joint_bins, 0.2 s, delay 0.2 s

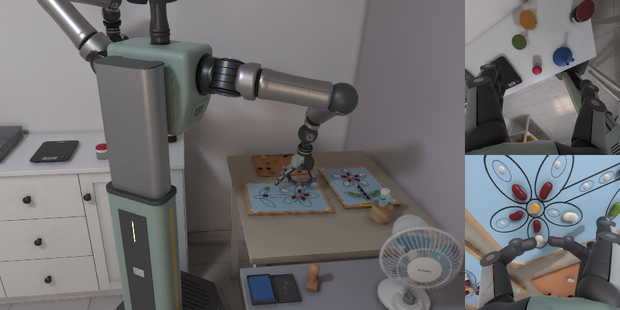R joints 65 79 -98 110 -60 -11 16, 364 -420 37, -1 7 -100, -19 98 7, 16, tips 0 -18 129, 23 89 140, 0 16 131, -23 85 141. L joints 13 134 -5 126 -70 41 -144, 340 442 427, 0 0 -100, 0 -100 0, 126, tips 0 76 145, 23 -74 147, 0 -74 147, -23 -74 147. Torso joints 775. Base. Camera -990 -733 839, 82 37 -44, 42 -91 1

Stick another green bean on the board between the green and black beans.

130 106 133 114 123 131 130 34 128 128 128 128 129 127 128 128 128 128 130 126 129 128 128 128 128 128 128 255 128 128 128 128 128 128 128 128 128 128 128 128 128 128 128 128
